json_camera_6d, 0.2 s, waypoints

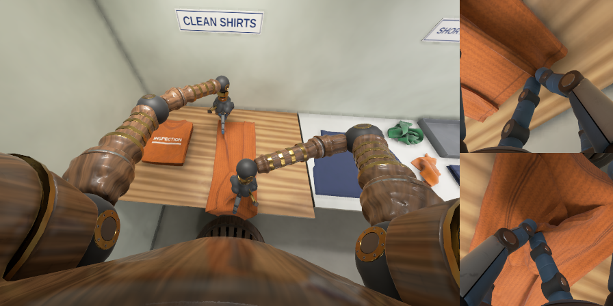R 65 203 829, 0 50 87, -94 -30 18, 0, tips 0 -13 184, 115 0 177, -4 3 180, -115 0 177. L -39 -252 1082, 1 43 90, -100 -4 3, 0, tips 0 12 182, 129 0 171, 0 -6 182, -116 0 177. Base. Head 5 60. Camera 1698, 0 -50 -87
{"right": {"position": [0.065, 0.203, 0.829], "rotation": [-0.353, 0.812, -0.465, -0.936, -0.305, 0.177], "gripper": 0.000, "thumb": [0.000, -0.013, 0.184], "index": [0.115, 0.000, 0.177], "middle": [-0.004, 0.003, 0.180], "ring": [-0.115, 0.000, 0.177]}, "left": {"position": [-0.039, -0.252, 1.082], "rotation": [-0.054, 0.902, -0.429, -0.998, -0.044, 0.033], "gripper": 0.000, "thumb": [0.000, 0.012, 0.182], "index": [0.129, 0.000, 0.171], "middle": [0.000, -0.006, 0.182], "ring": [-0.116, 0.000, 0.177]}, "base": [0.000, 0.000, 0.000], "head": [0.086, 1.047]}

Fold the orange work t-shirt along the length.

{"right": {"position": [0.068, 0.203, 0.831], "rotation": [-0.328, 0.817, -0.473, -0.944, -0.301, 0.134], "gripper": 0.000, "thumb": [0.000, 0.024, 0.161], "index": [0.116, 0.000, 0.177], "middle": [0.000, -0.036, 0.152], "ring": [-0.115, 0.000, 0.177]}, "left": {"position": [-0.035, -0.252, 1.084], "rotation": [-0.056, 0.901, -0.431, -0.998, -0.053, 0.019], "gripper": 0.000, "thumb": [0.000, -0.019, 0.161], "index": [0.129, 0.000, 0.171], "middle": [0.000, 0.036, 0.153], "ring": [-0.116, 0.000, 0.177]}, "base": [0.000, 0.000, 0.000], "head": [0.085, 1.047]}
